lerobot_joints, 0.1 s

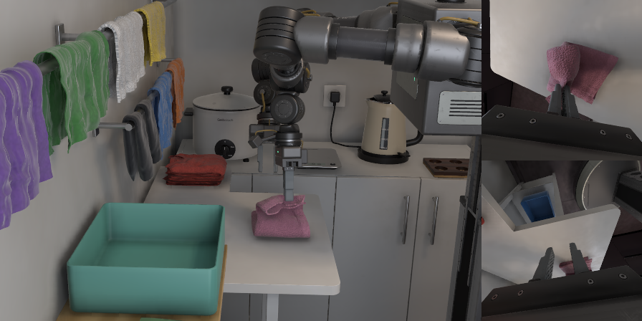R joints 86 46 -113 113 -44 -1 62, 449 -204 78, 0 42 -91, -100 0 0, 31. L joints 96 -6 -119 104 -73 5 25, 405 58 94, -3 24 -97, 11 -96 -24, 4. Torso joints 839. Base. Camera 497 1540 645, 2 -95 -30, -100 -2 1
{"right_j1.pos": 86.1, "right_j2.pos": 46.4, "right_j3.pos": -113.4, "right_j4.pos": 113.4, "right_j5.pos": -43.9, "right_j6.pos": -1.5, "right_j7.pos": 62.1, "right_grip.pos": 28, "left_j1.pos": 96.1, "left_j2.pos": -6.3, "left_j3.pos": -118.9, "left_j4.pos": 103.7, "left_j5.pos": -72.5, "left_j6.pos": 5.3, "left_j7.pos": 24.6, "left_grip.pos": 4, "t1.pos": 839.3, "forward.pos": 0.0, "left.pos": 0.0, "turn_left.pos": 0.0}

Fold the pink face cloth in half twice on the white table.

{"right_j1.pos": 86.1, "right_j2.pos": 46.5, "right_j3.pos": -113.4, "right_j4.pos": 113.4, "right_j5.pos": -43.9, "right_j6.pos": -1.4, "right_j7.pos": 62.0, "right_grip.pos": 28, "left_j1.pos": 94.2, "left_j2.pos": -10.9, "left_j3.pos": -120.1, "left_j4.pos": 97.4, "left_j5.pos": -73.6, "left_j6.pos": 7.2, "left_j7.pos": 23.1, "left_grip.pos": 0, "t1.pos": 839.3, "forward.pos": 0.1, "left.pos": 0.0, "turn_left.pos": 0.0}
